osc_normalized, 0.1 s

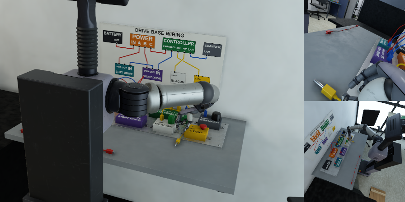R 460 -246 54, -45 3 -89, -4 100 6, 5, tips 13 27 103, 13 52 104, 5 36 61, -9 34 55. Base. Camera -854 -519 735, 88 28 -38, 33 -94 5

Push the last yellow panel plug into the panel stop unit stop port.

[-0.041, 0.000, -0.049, -0.034, -0.006, 0.018, 0.68, 0.000, 0.000, 0.000, 0.000, 0.000, 0.000, 0.000, 0.000, 0.000, 0.000, 0.000, 0.000, 0.000, 0.000, 0.000]
